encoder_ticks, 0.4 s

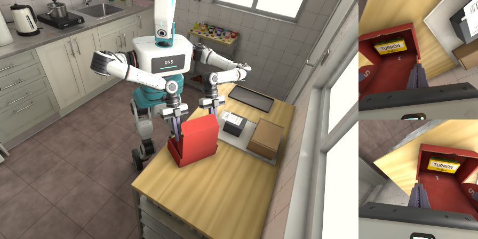R joints 121 26 -119 111 -100 62 86, 528 -93 171, 51 1 -86, -3 100 0, 2. L joints 85 35 -77 113 -119 93 73, 525 119 171, 50 0 -87, 1 100 1, 2. Torso joints 334. Base. Camera 1111 -421 932, -64 35 -69, 41 91 8
3426,2343,693,3311,905,2757,3023,2,3015,2447,1168,3337,691,3107,2883,2,334,0,0,2048

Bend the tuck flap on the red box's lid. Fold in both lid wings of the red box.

3402,2267,619,3487,567,2870,3462,4,2950,2452,1058,3521,386,3150,3133,3,333,0,0,2048
